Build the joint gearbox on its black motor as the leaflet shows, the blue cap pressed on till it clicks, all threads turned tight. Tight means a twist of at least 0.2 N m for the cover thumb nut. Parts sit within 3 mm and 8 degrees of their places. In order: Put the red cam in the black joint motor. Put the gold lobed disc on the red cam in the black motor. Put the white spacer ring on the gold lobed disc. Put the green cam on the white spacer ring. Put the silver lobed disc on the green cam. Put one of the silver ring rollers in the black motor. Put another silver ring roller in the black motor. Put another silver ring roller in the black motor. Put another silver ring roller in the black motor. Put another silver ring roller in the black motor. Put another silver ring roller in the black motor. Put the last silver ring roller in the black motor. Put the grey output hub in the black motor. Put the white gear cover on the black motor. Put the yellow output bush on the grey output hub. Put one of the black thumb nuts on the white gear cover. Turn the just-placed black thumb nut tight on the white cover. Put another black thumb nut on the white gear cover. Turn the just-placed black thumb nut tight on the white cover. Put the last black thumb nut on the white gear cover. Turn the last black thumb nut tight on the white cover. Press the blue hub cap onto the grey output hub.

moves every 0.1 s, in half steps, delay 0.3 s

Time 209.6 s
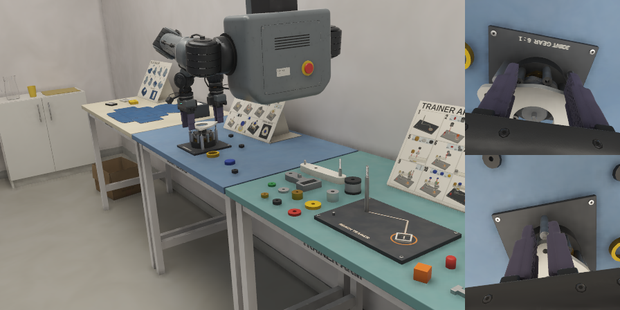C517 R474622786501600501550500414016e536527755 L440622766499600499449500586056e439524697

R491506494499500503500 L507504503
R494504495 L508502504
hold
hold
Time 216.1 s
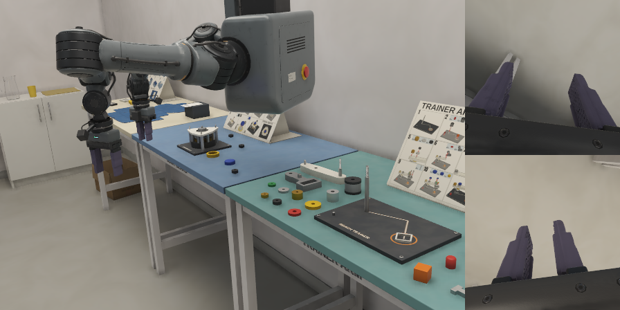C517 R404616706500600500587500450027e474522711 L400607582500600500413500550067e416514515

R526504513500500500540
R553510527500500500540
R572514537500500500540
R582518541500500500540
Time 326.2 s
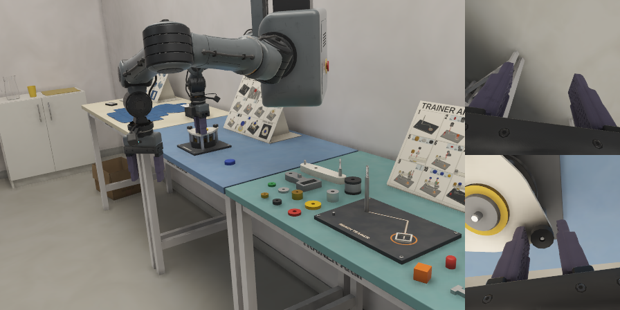C517 R455626757500600500564500423035e523532764 L433607562500600500403500525067e467514501

R500500500500384500500e497486499
R500500500500384500500
R500498500500384500500
R500498500500384500500
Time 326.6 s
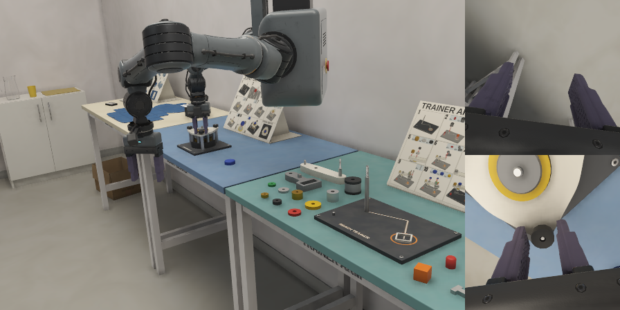C517 R455626757500600500600500502035e522531764 L433607562500600500403500525067e466514501

R500500500500386500500e496484498
R500502500500386500500
R500500500500384500500
R500500500498384501500
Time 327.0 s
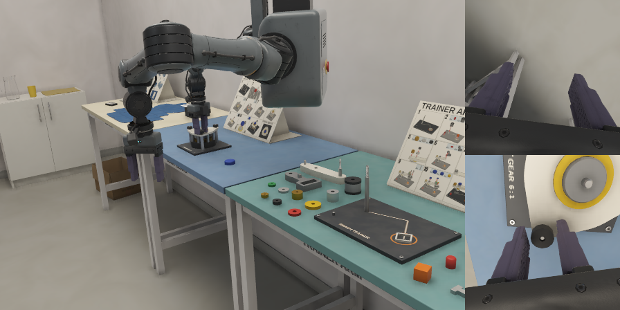C517 R455626757500600500570500572035e522528764 L433607562500600500403500525067e467514501

R500500500498384501500e495482496
R501500502500384500500e500494500
R498498501500384500500
R500502500500386500500
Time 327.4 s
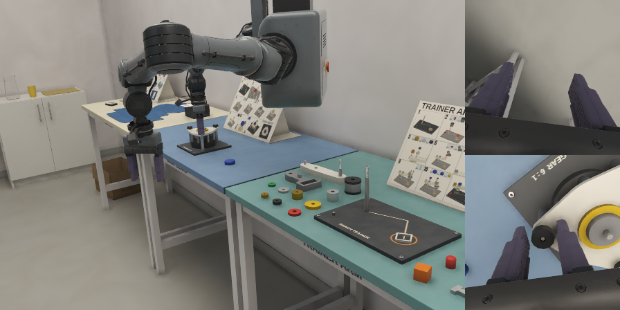C517 R455626757500600500489500599035e521525763 L433607562500600500403500525067e467514501

R500500500500392500465
R502498499500434500500
R500500500500478500500
hold
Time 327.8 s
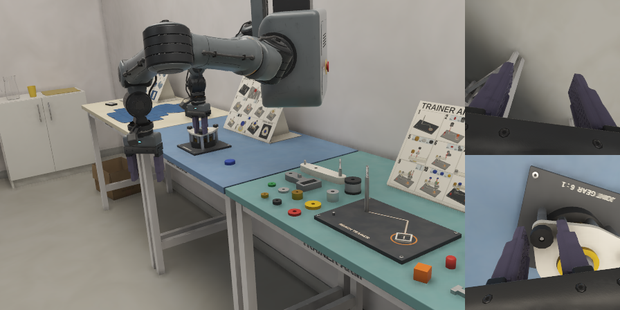C517 R455626757500600500411500545035e520524763 L433607562500600500403500525067e467514501

hold
hold
R500500500500508500500
R500500500500550500500
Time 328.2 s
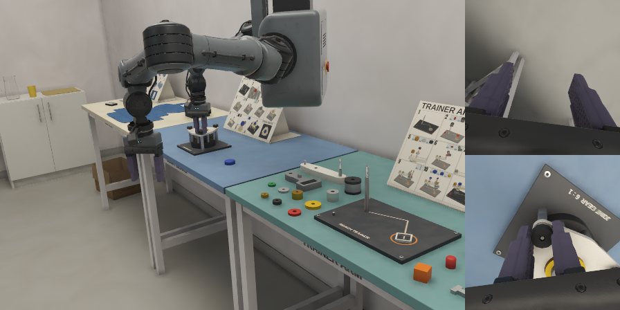C517 R455626757500600500404500527025e520523763 L433607562500600500403500525067e467514501

R500500500501594502500
R500500500500612500500e504510502
R500500500500614500500
R500500500501614502500
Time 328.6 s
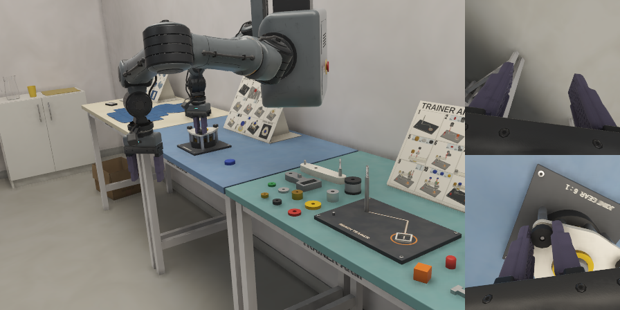C517 R455626757500600500414500551024e520524763 L433607562500600500403500525067e467514501

R500500500500616500500
R498500501500616500500e504508502
R498500501500616500500
R498500501500616500500
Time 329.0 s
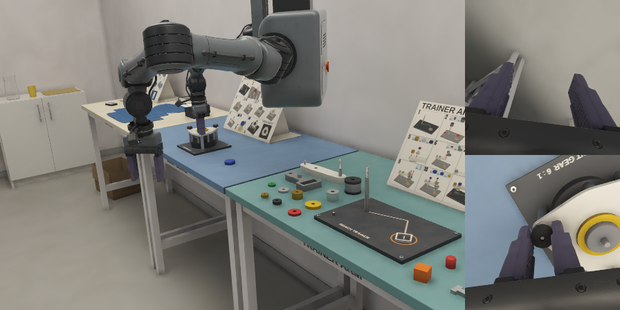C517 R455626757500600500485500599024e522527764 L433607562500600500403500525067e467514501

R498500501500616500500
R498500501500616500500e501506502
R498500501500616500500
R498500501500616500500
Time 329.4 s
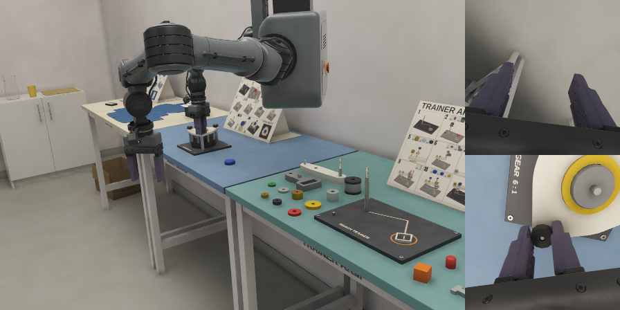C517 R455626757500600500558500581024e522529764 L433607562500600500403500525067e467515501

R499500503500616500500
R501500502500616500500
R501500502500616500500e501506502
R501500502500616500500
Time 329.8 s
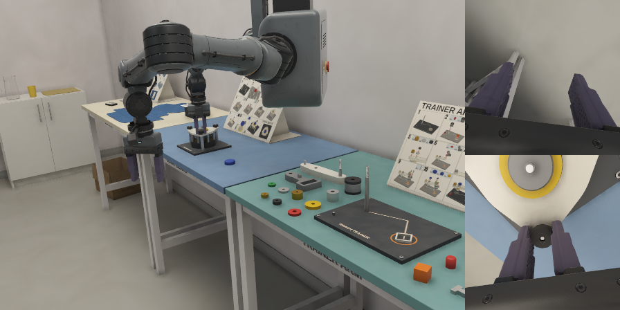C517 R455626757500600500600500494024e523531764 L433607562500600500403500525067e467514501

R501500502500616500500
R501500502500616500500
R501500502499616498500e497504499
R501500502499616498500
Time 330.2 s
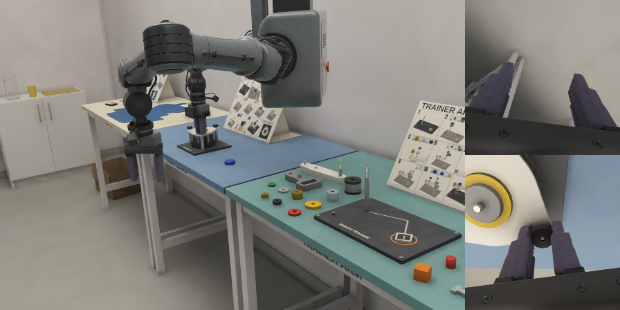C517 R455626757500600500567500426024e523534764 L433607562500600500403500525067e467514501

R500500500500614500500
R500500500500616500500
R500500500500608500500
R500500500500566500500
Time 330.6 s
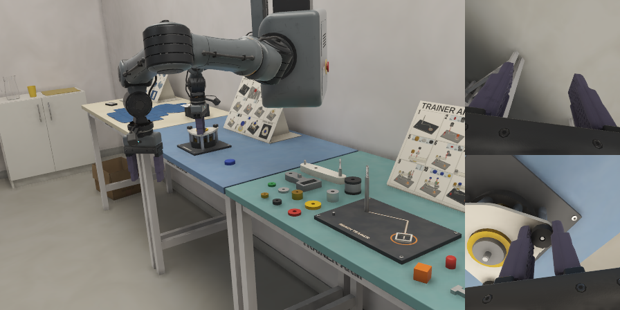C517 R455626757500600500474500404024e524535764 L433607562500600500403500525067e467514501

R500500500500522500500
hold
hold
R500500500500500500511
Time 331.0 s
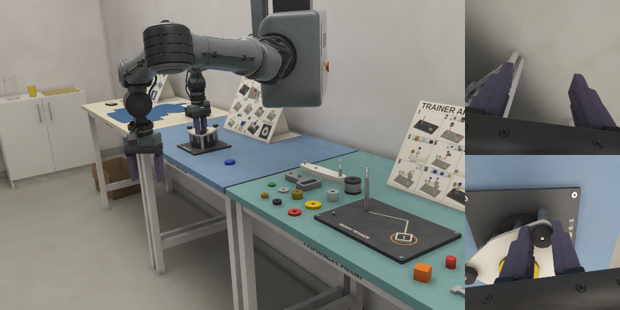C517 R455626757500600500422500437024e524538764 L433607562500600500403500525067e467514501

hold
hold
hold
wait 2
R500500500500474500500e500490500
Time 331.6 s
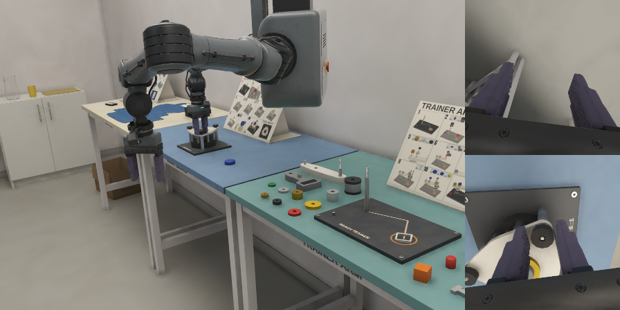C517 R455626757500600500422500438034e524538764 L433607562500600500403500525067e467514501

R500500500500426500500
R500500500500394500500
R500500500500386500500
R502500499500384500500e496488501
R502500499500384500500
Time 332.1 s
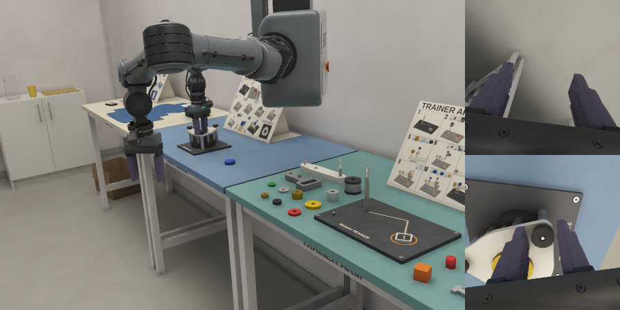C517 R455626758500600500441500419035e524536764 L433607562500600500403500525067e467514501

R500500500500384500500
R500500500500384500500
R497498499500384500500e494488499
R500500500500384500500
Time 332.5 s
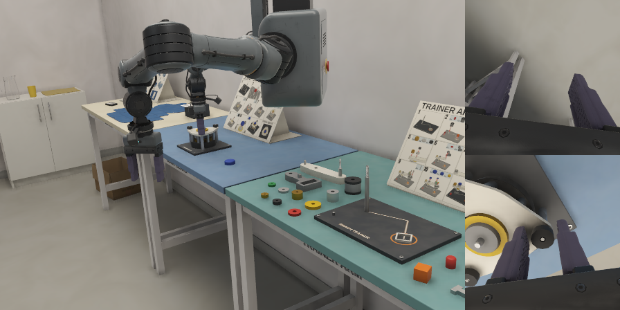C517 R455626757500600500525500403035e524534764 L433607562500600500403500525067e467514501

R500500500500384500500
R501500502500384500500
R500500500500386500500e496486501
R500500500500386500500
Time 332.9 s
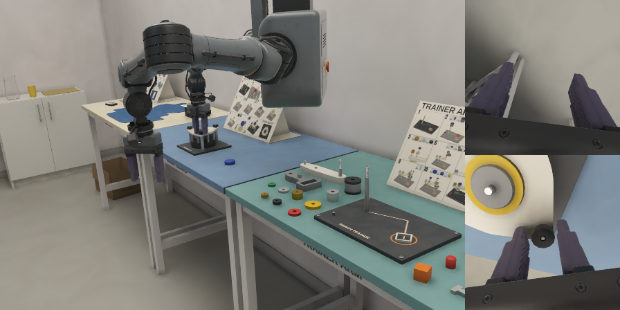C517 R455626757500600500591500459035e523533764 L433607562500600500403500525067e467514501

R500500500501384502500
R500500500501384502500
R500500500500384500500e497486499
R500500500500384500500
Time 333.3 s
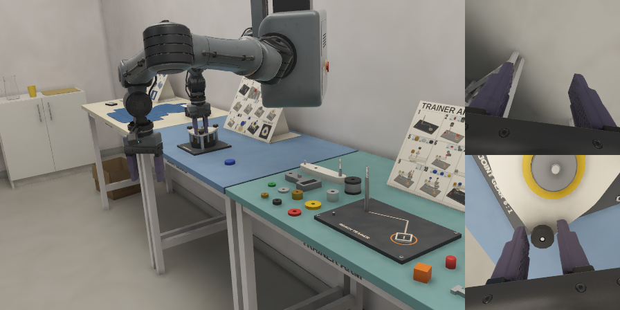C517 R455626757500600500594500534035e522530764 L433607562500600500403500525067e467514501

R500500500500384500500
R500500500500384500500e496486498
R500498500500386500500
R500500500500386500500
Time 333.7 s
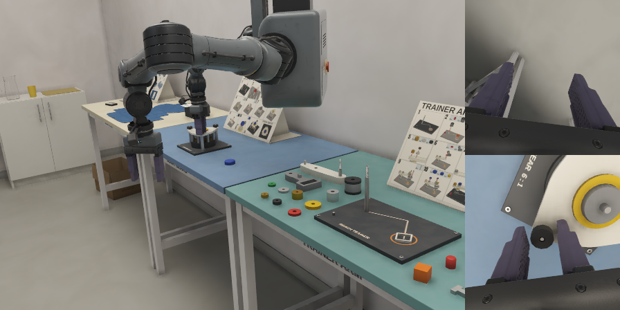C517 R455626757500600500522500598035e522528764 L433607562500600500403500525067e467514501

R500500500500384500500
R500500500500384500500e492484496
R500500500500412500465
R500500500500458500500
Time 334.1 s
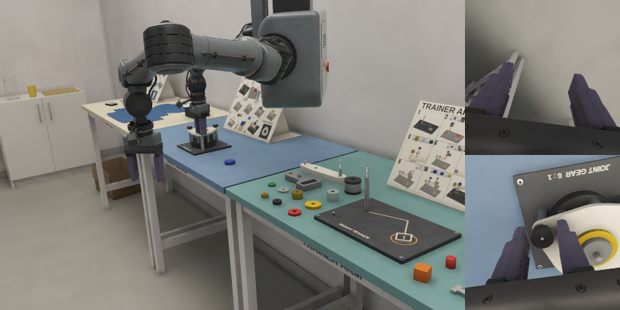C517 R455626757500600500447500585035e521525763 L433607562500600500403500525067e467515501

hold
R500500500
hold
hold
